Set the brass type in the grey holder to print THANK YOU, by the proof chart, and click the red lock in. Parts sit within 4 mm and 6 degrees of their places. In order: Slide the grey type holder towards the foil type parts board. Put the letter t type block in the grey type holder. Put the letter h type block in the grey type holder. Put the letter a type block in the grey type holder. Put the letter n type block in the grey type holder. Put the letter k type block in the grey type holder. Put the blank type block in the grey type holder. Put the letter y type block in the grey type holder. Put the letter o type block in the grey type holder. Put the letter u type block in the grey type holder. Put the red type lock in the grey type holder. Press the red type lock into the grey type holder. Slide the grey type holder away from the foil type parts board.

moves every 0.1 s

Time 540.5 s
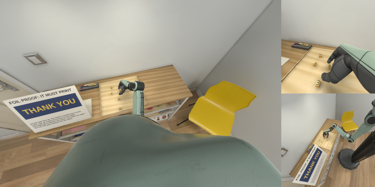C558 R460680362445582486477501597027t519524649i520588650m508552590r487548580e499664261

R551502485500498499500
R551503485499497499500
R551504485
R551504485500498499500
R551504485500498498500
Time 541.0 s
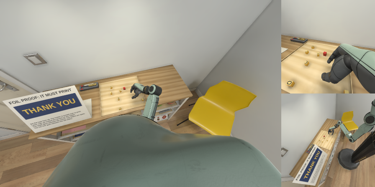C558 R488682353447583485474501596027t519524649i520588650m508552590r487548580e504665257

R550505485
R545507486
R539508488499499499500
R529509492
R519510495500499499500
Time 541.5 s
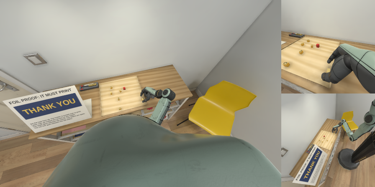C558 R509686347448584484473501596027t519524649i520588650m508552590r487548580e508664257

R509507497
R503502499
hold
hold
R498505504t500503500i500499500
